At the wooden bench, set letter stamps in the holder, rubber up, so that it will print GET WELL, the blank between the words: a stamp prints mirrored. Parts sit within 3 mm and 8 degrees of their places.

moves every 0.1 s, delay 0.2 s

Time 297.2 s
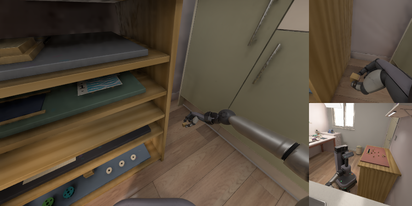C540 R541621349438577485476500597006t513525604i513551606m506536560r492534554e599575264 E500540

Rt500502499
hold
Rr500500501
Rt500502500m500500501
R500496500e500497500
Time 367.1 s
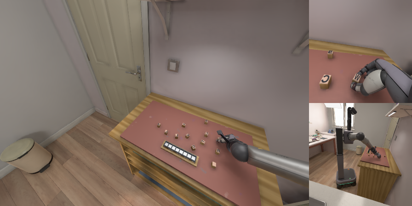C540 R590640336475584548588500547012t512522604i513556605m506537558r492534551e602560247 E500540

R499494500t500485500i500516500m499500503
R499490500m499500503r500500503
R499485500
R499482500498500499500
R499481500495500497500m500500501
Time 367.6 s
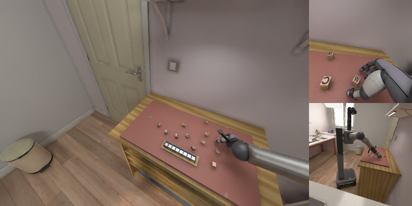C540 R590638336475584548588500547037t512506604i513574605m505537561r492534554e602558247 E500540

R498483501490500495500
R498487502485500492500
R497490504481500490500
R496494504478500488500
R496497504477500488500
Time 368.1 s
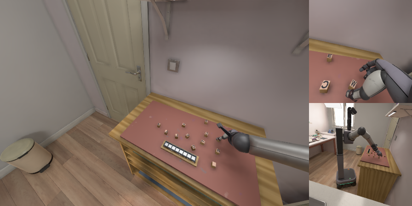C540 R590632336481591538589500546039t512504604i513574605m505537562r492534555e596547251 E500540

R496498504477500488500
R496499503480500490500
R496499503484500492500
R497500501489500495500
R498499500494500497500
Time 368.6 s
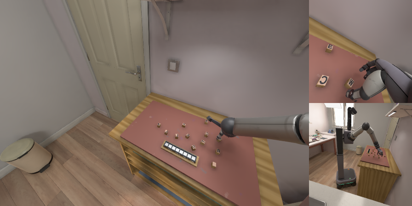C540 R590631336497600507589500546039t512504604i513574605m505537562r492534555e581535267 E500540

hold
hold
hold
hold
R499500500e513508495
Re527518489
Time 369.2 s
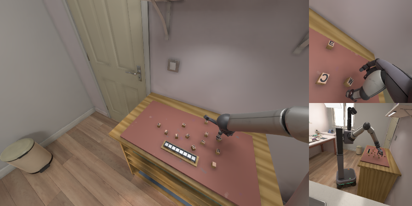C540 R590631336500600500589500546039t512504604i513574605m505537562r492534555e577534271 E500540

Re536528484
Re537534483
Re535537482
Re531539484
Re527539485
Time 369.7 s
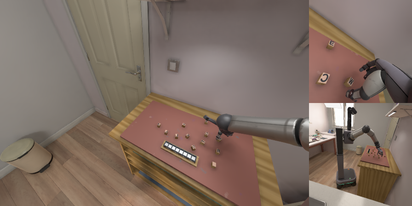C540 R590631337500600500589500547039t512504604i513574605m505537562r492534555e586542267 E500540

Re523539487
Re518535489
R500499499
hold
hold
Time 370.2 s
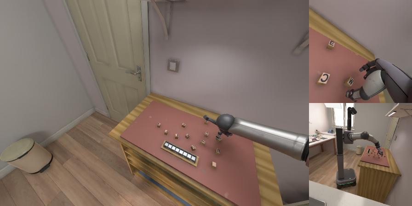C540 R590631337500600500589500547039t512504604i513574605m505537562r492534555e597558261 E500540

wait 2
R499499500
R500499502 B498500500
R500499506 B494501500
R501499509 B491501501
R501498511 B489502501
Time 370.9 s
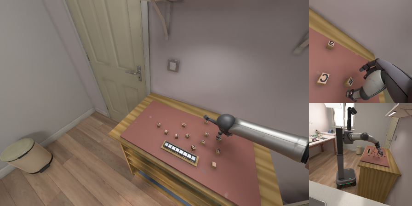C540 R590631336500600500589500546039t512504604i513574605m505537562r492534555e598560260 E500540

R502499513 B488502501
R502499515 B487502501
R502499515e494500512 B487501501
R502499513500501500500e495501510 B488501501
R502499511 B491501501
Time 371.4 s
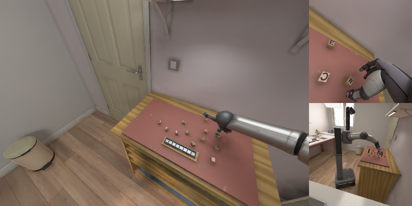C540 R591631342500600500589500546039t512504604i513574605m505537562r492534555e596559265 E500540

R501499509 B494501501
hold
hold
hold
hold
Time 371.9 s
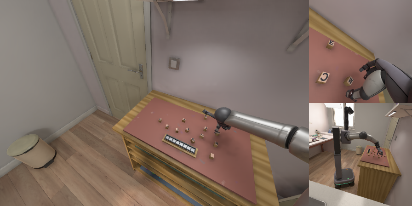C540 R592631346500600500589500546039t512504604i513574605m505537562r492534555e594559269 E500540

hold
R499505499t500502500i500498500
R500511498t500511500i500489500
R501516498t500512500i500487500
R501517498t500511500i500488500
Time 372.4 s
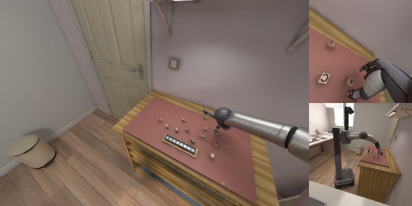C540 R592632346500600500589500546037t512505604i513573605m505537562r492534555e594559269 E500540

R500514499t500509500i500488500
R499510499t500508500i500495500
R499506499t500508500i500495500
Rt500503500i500497500
Rt500499500i500499500
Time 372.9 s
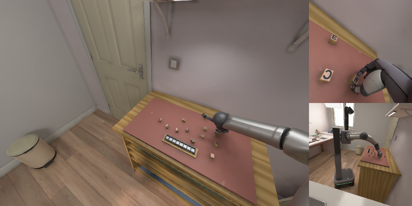C540 R592638346500600500589500546014t512521604i513557605m505537562r492534555e594560270 E500540

Rt500504499i500494499m500500499r500500499
Rt500502500i500499500m501500500r500500501
Rt500504499i500496499r499500500
Rt501506498i501494498m500500497r500500498
R499499500
R499496500t501506499i501493499
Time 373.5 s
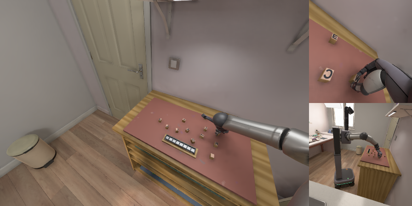C540 R592639346500600500589500546009t512524604i513554605m506537562r492534555e594561270 E500540

R499491500i501494499m500500497r500500498
R495483498501498500500r500500498
R488476496501497501500m500500497r500500498
R474473493501493503500t500504499i500496499r500500498
R457472489501489504500t500503499i500497499m500500499r500501499e505494487
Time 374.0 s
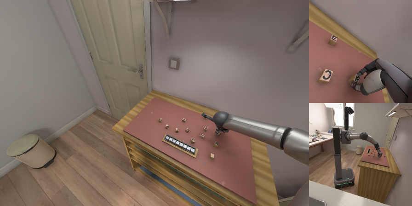C540 R592636346500600500589500546008t513524604i513553605m505537557r492534552e594560269 E500540

R440477485501485506500t500502499i500498499m500500501e504495489
R427484481501482508500t500502500m500500502r500500501
R418491479501480509500i500498500m500500503r500500502
R414497478500479510500t500506499i500495499m500500501
R415501479499479510500t501507498i501494498m500500499r500501499e488491516
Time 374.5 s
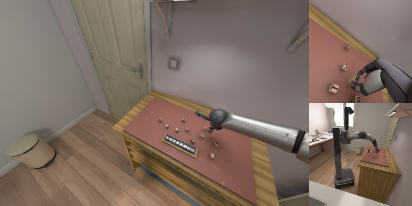C540 R574626342493600501580505560009t513523604i513553605m505537557r492535550e595557265 E500540

R420504480499480510500t500506499e485493520
R431505482498482509500t500504499i501496499e484494520
R446505486499486507500e486495517
R463503490499491505500t500506499i500494499e490497512
R480501495i500494499
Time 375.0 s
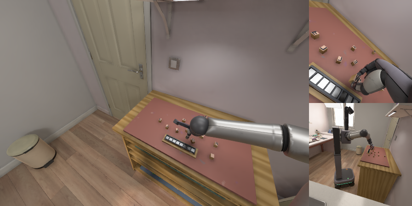C540 R539627333480598497558514580008t512524604i513553605m506537557r492535550e590553271 E500540

Rt500504499i500495499
Ri501496499m500500501r500499501
Rt501503499i501497499
Rm500500502r500499502
R499500500t501502500i500498500m500500502
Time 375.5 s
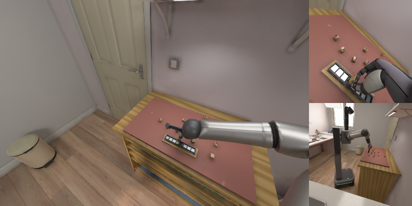C540 R530628331476597494551517585008t512524604i513553606m506537557r492535550e587552275 E500540

R499504499501501499500t500502500m500500502r500500502
R499508499502502499500m500500502
R499510499
R499510499i500498499r500500501
R499508499
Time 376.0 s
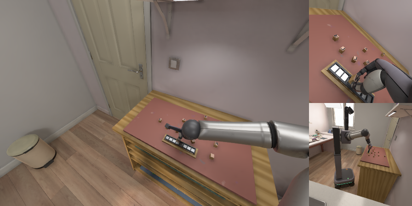C540 R530629331477597496551516584009t513524605i513553606m506537559r492534553e587553275 E500540

R499506499m500500501
R500504500499500499500t500502500
R500502501498500497500
R499502503494499493500
R496502504491498489500r500500501
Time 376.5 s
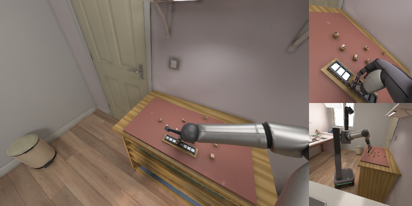C540 R530632331477597496552516584009t512523605i513553605m506537561r492534554e586554277 E500540

R495502503490497490500t500502499
R495502502492498494500
R498501500495499497500
hold
hold
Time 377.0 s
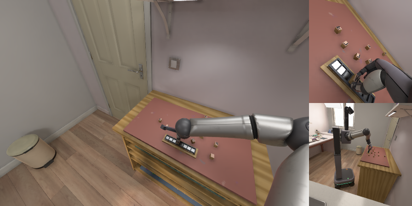C540 R530634332488598485552519583009t512523605i513553605m506537561r492534555e580551282 E500540

hold
hold
R499501500498500501500
R499502500498500502500
R499502499500500500500
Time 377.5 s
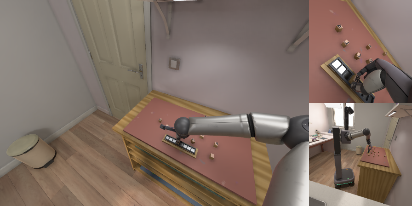C540 R530634332489598483552520583009t512523604i513553605m506537561r492534555e579551283 E500540

R498501498504500498500
R497501497508500496500
R497501496510500494500
R497501496511500493500
R497501496511500493500
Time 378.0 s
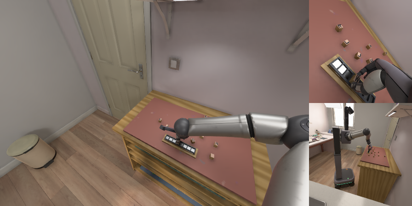C540 R530635331490598485552518583009t512523604i513553605m506537561r492534555e578551283 E500540

R497501497509500495500
hold
hold
hold
Rt500503500i500497500r500500499
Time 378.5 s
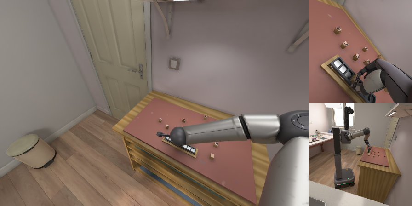C540 R529635331498600499553502585009t512523604i513553605m506537561r492534555e575549285 E500540

Rm500500499
hold
Rr500500499
Rt500501500i500498500
Rt500500499i500500499m500500501r500500501
Rt500498500i500502500r500500501
Rt500497500i500503500
Rt500496500i500504500
Rt500492500i500509500
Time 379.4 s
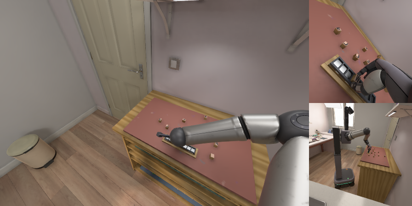C540 R529635331498600499553501585010t512523604i513555606m506537561r492534554e575549285 E500540

R499497500t501485500i500515500m500500501r500500501e503502499
R499493499t501484500i500517500
R499488499
R499483499t500494500
R499481500t500498500
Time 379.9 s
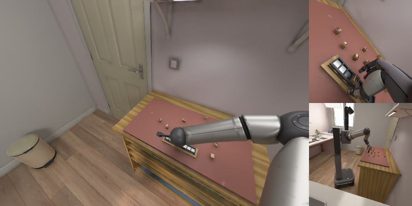C540 R529634330498600499553501585034t513507605i513572606m506537562r492534555e576549285 E500540

R499482499
R499486499
R499491499
hold
hold
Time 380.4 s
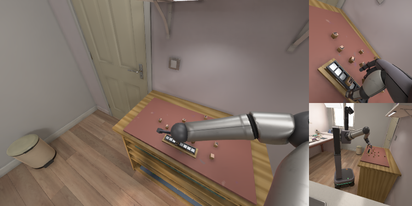C540 R529627330498600499553501585040t513504605i513575606m506537562r492534555e577546282 E500540

hold
R507500507
R516500514
R529500525500498499500
R539499534
R549499543501497499500e520514488
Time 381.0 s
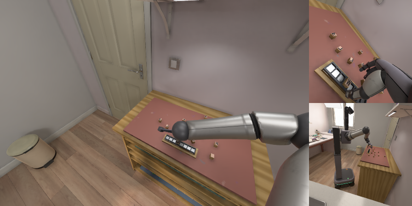C540 R532627332498600499553501585040t513504605i513575606m506537562r492534555e579546281 E500540

R556499549501496499500
R562499553501496499500
R565499555501496499500
R565501554501496499500
R563503553501496499500e498519513
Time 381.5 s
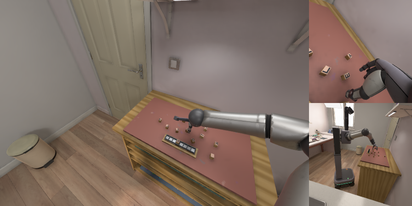C540 R552627350499600499549501587040t513504605i513575606m506537562r492534555e585551277 E500540

R557506549e494521517
R550508544501497499500e491523520
R539508535
R528506525501498500500
R515504514
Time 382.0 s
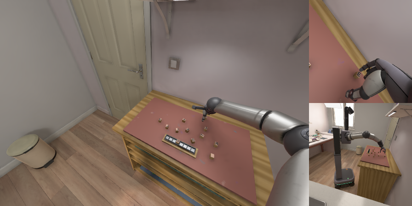C540 R578629372500600499545501590040t513504605i513575606m506537562r492534555e584559282 E500540

R507501506
hold
hold
hold
R499506499t500503500i500498500
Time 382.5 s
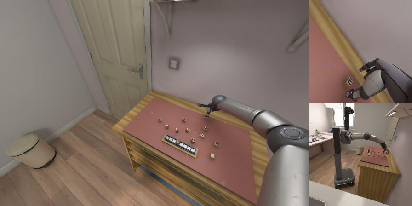C540 R586631378500600500543500590040t513504605i513575606m506537562r492534555e582563285 E500540

R499512499500499500500t500511500i500490500
R499516499t500511500
R499516499t500510500i500491500
R499514499t500509500i500488500
R499511499t500508500i500488500
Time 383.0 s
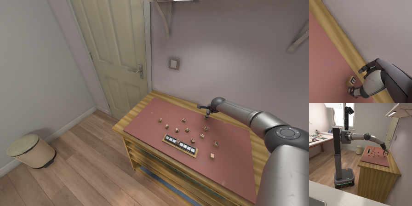C540 R586635378500600500542500591026t513513605i513566606m506537562r492534555e581565286 E500540

Rt500509500i500492500
Rt500502499i500494498
Rt500507498i501491497m500500498r500500498
Rt500502500i500499500m499500500r500500501
R499499499t500503500i500498500r500499500
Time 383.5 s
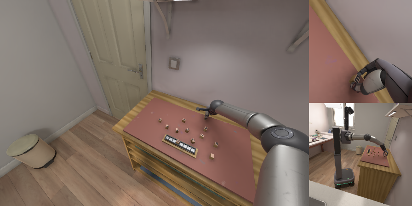C540 R586639378500600500542500591010t513522604i513553605m506537562r492534555e581567287 E500540

Rt501506499i501495499m500500499r500500499
Ri501493498m500500497
Rr500500497
R499496499t500503499i500496499m500500497
R499491499r500500498
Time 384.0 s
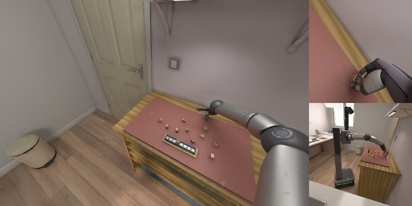C540 R586639378500600500542500591008t513524604i513552605m505537560r492534553e581567287 E500540

R498483498500498500500r500501499
R495476496500494500500t500505499i501496499
R491472493500488500500
R486471489500481501500
R480476485499473502500t500504499e520500479
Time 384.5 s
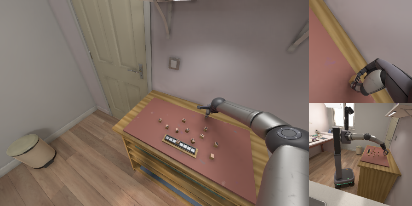C540 R585633378500600500539500592009t513523604i513552605m505537557r492535551e582565286 E500540

R474483481498466503500
R470490478497460502500
R467495475497454502500
R463498473497449502500
R460499471496445502500
